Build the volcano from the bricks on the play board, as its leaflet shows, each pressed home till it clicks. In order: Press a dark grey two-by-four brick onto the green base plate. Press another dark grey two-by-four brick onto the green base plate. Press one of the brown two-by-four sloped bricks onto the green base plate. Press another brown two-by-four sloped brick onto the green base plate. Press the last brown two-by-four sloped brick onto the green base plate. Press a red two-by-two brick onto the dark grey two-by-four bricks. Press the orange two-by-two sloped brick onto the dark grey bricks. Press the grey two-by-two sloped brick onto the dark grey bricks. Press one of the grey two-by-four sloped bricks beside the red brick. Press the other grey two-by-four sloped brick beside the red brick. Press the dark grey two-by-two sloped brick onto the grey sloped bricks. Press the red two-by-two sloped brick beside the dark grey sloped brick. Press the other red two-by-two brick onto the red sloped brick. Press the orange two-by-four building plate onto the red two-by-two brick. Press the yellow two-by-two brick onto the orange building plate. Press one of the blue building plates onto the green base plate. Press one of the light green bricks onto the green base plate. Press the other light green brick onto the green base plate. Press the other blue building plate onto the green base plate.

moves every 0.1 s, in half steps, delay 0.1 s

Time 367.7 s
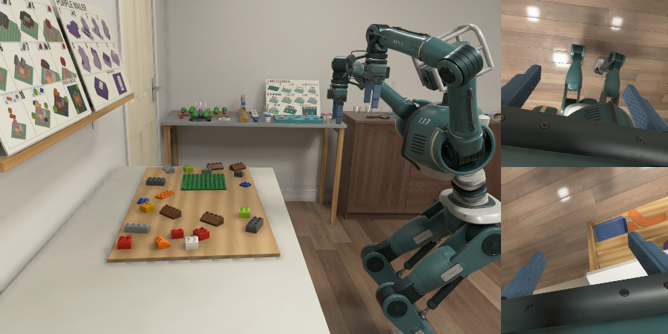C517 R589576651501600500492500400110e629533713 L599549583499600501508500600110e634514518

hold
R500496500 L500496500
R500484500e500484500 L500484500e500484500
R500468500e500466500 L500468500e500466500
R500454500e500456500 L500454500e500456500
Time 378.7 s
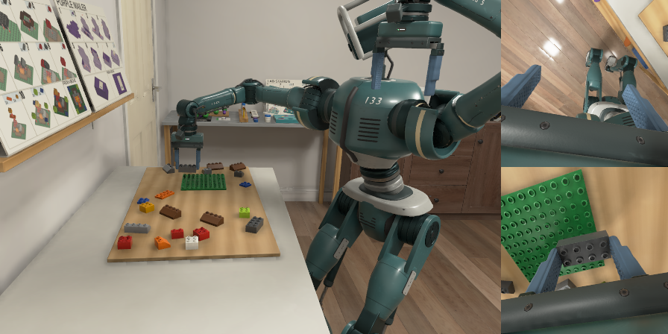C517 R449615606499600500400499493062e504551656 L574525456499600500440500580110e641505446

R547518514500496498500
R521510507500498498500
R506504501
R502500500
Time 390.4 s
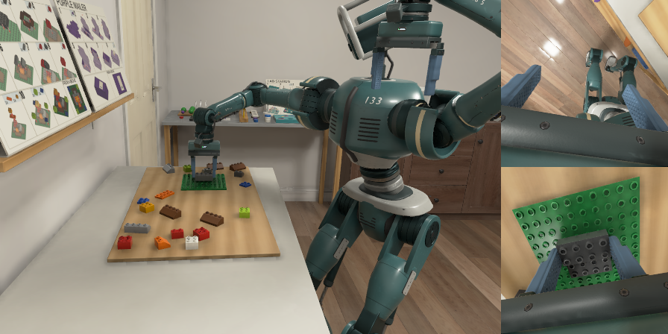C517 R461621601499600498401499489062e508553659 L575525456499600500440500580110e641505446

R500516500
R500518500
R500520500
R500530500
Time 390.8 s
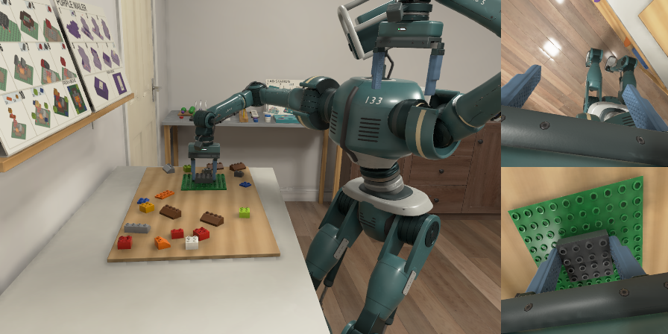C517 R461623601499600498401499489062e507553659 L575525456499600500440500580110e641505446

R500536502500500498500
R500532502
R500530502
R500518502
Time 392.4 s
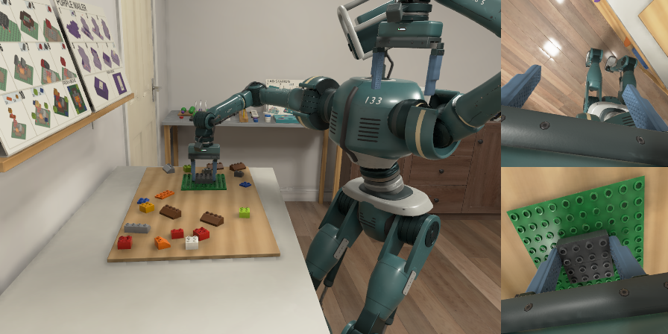C517 R461624601500600498401499489065e507553658 L574525456499600500440500580110e641505446

hold
hold
R500492500
R500478500
R500462500
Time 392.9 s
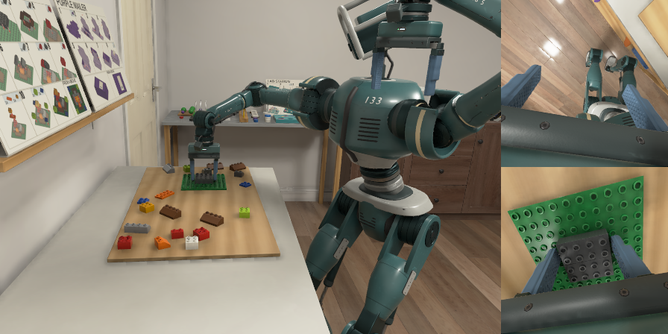C517 R461623601500600498401499490069e507553659 L574525456499600500440500580110e641505446

R500452500
R502460514500498498500
R503480532500496498508
R507494564500490500500
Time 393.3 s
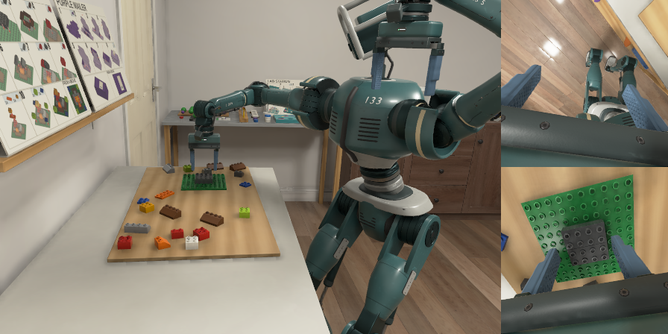C517 R462614604500600498401500488075e511553661 L574525456499600500440500580110e641505446

R510502598502484500500
R514508621502480500500e580526541
R516514631502480500500e583528537
R515518629502480500500e576522528
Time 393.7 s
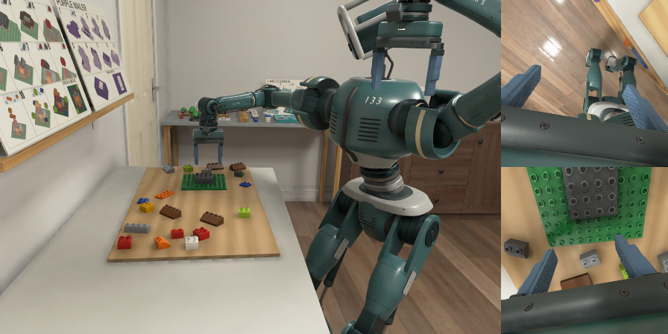C517 R464615624500600498403500476077e522556668 L574525456499600500440500580110e641505446

R514518619502480500500e562512520
R511516593502484500500e545506513
R508512560502490500500e525506506
R503506528
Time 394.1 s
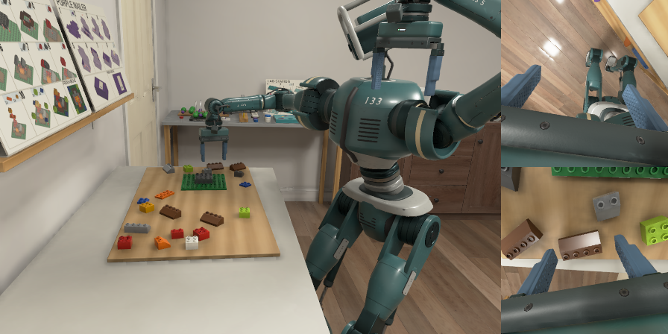C517 R467619648500600499407500464077e537560673 L574525456499600500440500580110e641505446

R500502510
hold
hold
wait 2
R502504498
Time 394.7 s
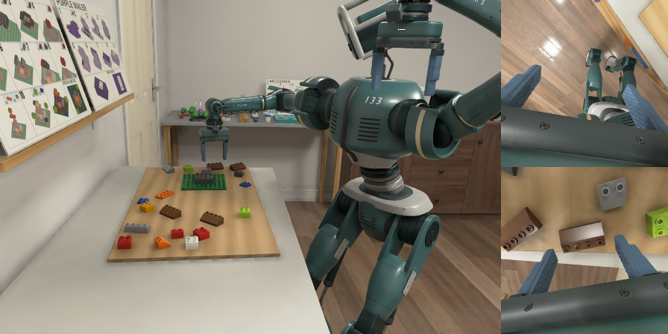C517 R467619649500600499407500464077e537560673 L574525456499600500440500580110e641505446

R505510495502500502500
R505512495
R506514497502500500495
R504522497
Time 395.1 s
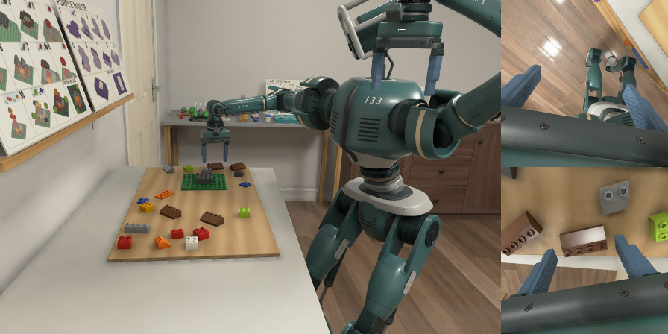C517 R467621648500600500407500464077e538560673 L574525456499600500440500580110e641505446

R500528498
R500522500
R500512500
hold
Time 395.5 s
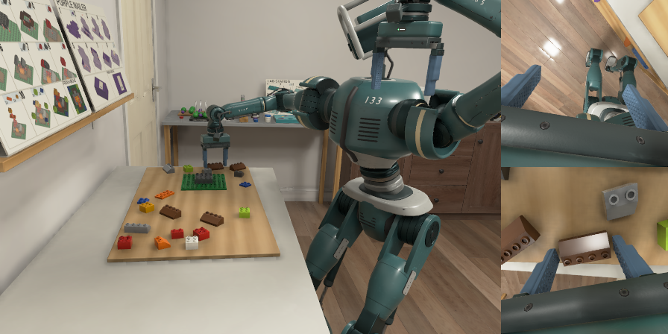C517 R468626648500600501407500464072e537560673 L574525456499600500440500580110e641505446

hold
R500500500500500500477
hold
hold
hold
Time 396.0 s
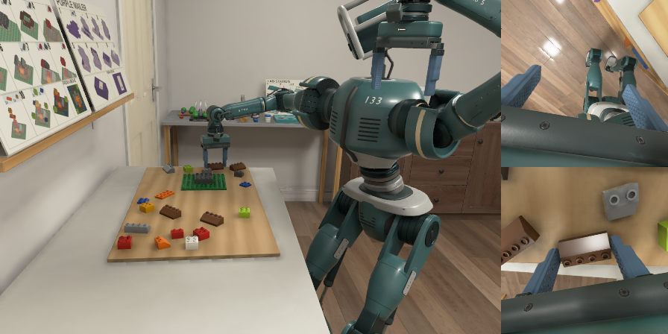C517 R468626648500600501407500464063e537560673 L574525456499600500440500580110e641505446

R500496500
R500476500
R500454500e506504501
R500444500
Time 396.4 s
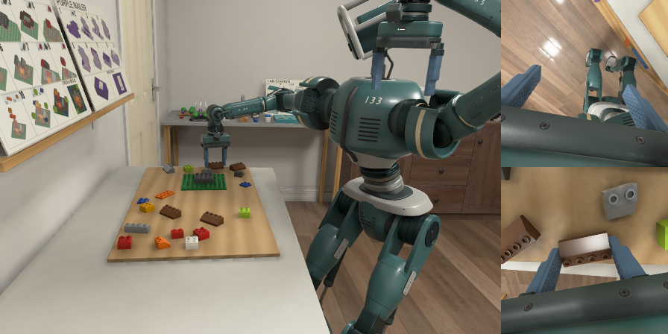C517 R468624648500600501407500464062e537560673 L574525456499600500440500580110e641505446

R500446500
R502466500500500500500
hold
R500500500
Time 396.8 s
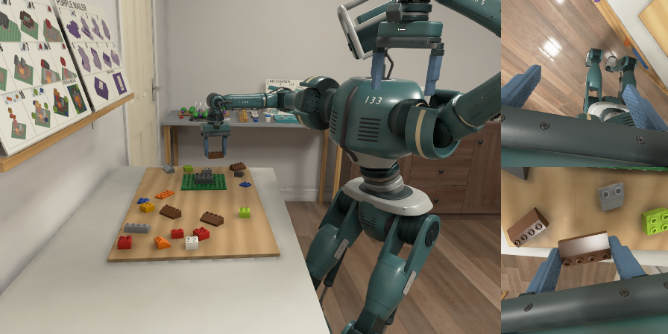C517 R468613648500600501407500463062e538560673 L574525456499600500440500580110e641505446

hold
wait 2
B501501500
B502504498
B505509496
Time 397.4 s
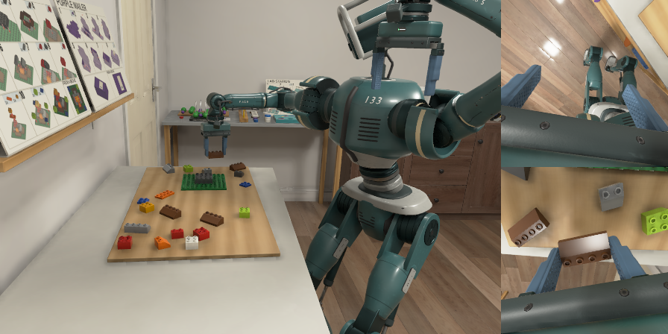C517 R468613648500600501407500463062e538560673 L574525456499600500440500580110e641505445

B507515495
B510520493
B512523491
B514527490
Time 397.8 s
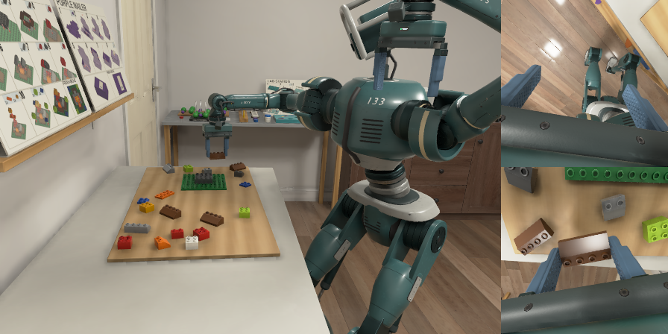C517 R471613643500600500406500465062e542560665 L574525449499600500442500581110e640505435

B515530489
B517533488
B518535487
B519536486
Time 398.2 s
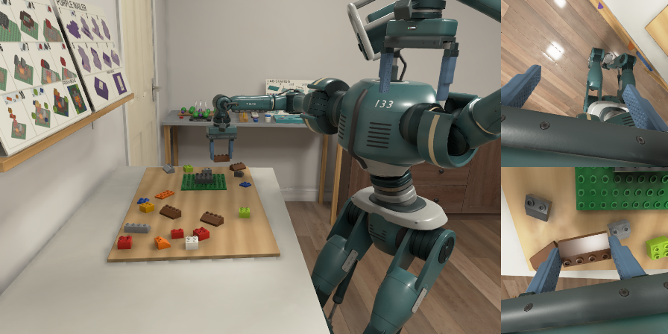C517 R475613634500600501405500468062e547560655 L573525437499600500444500583110e639505423

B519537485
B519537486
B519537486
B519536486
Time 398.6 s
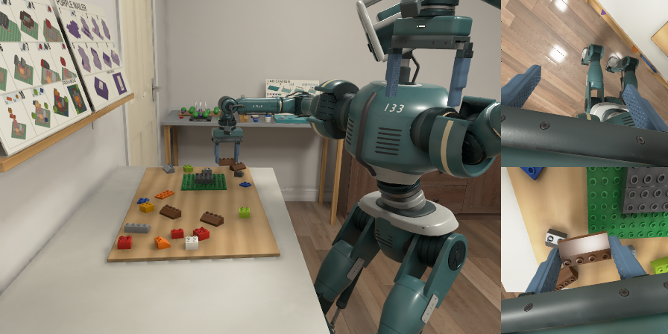C517 R481613621500600501404500472063e554560640 L570525421499600500448500585110e636505404

B518534487
B516531488
B514528490
B512524491
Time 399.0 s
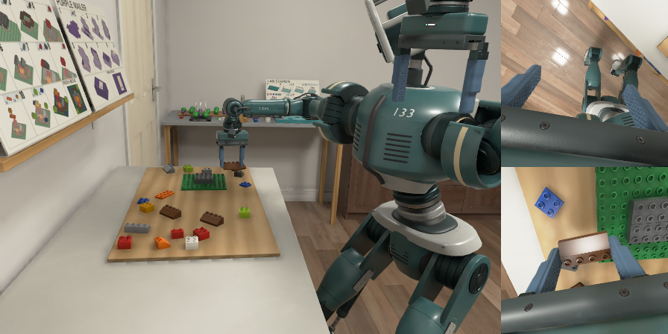C517 R486613609500600501403500476063e560560625 L567525405499600500451500587110e632505386

B510520492
B508516494
B506512496
B504507497
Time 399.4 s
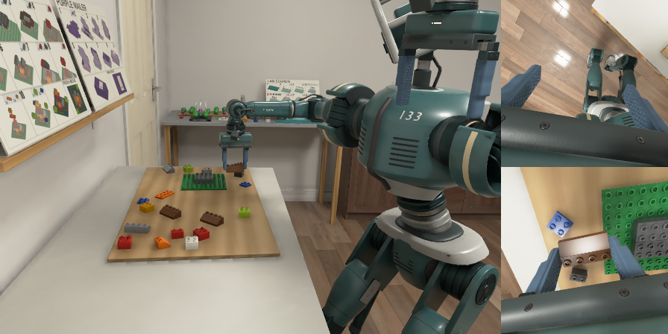C517 R489613602500600501402500478062e563560616 L565525396499600500453500588110e630505376

hold
hold
hold
hold
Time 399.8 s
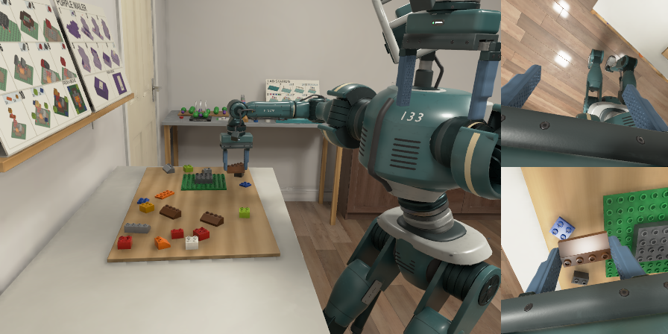C517 R490613601500600501402500479062e563560614 L565525395499600500454500589110e629505373

hold
R486494496500502500500
R469490489500504500500
R441492480500506500500
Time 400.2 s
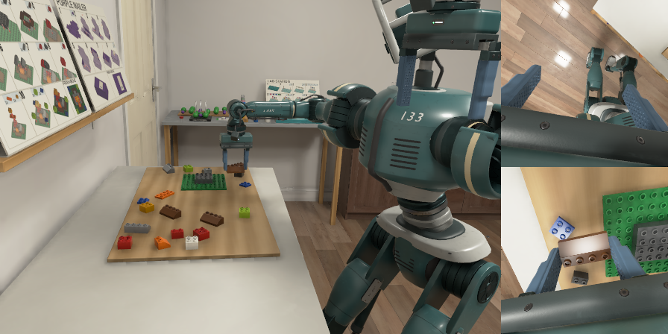C517 R489613601500600501402500479062e562559614 L565525395499600500454500589110e629505373

R415500474500510500500
R403512469500510500500
R408520472501510502500
R430520479501508502500
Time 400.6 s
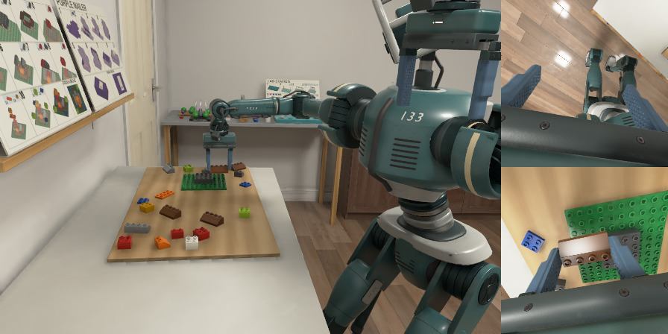C517 R473613595501600500401501485062e545555611 L565525395499600500454500589110e629505373

R456514487501506502500
R479508494
hold
hold
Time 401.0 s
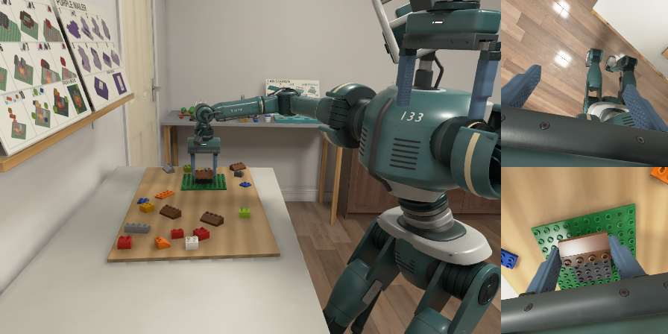C517 R462616592500600501401500490062e535553607 L565525395499600500454500589110e629505373

hold
R499508498497500499500
R501518497497498499500
R502524499
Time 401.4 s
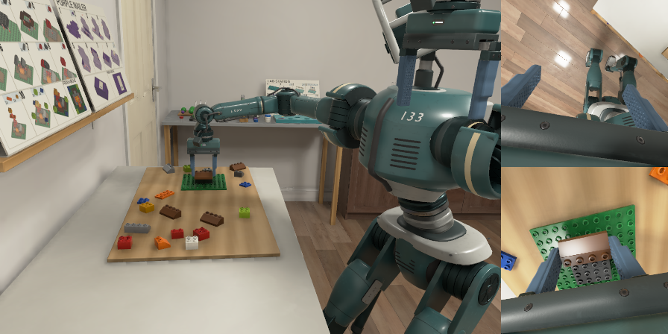C517 R462617592500600500401500490062e534553607 L565525395499600500454500589110e629505373

R501526502
R501524502
R498520501
R500520500
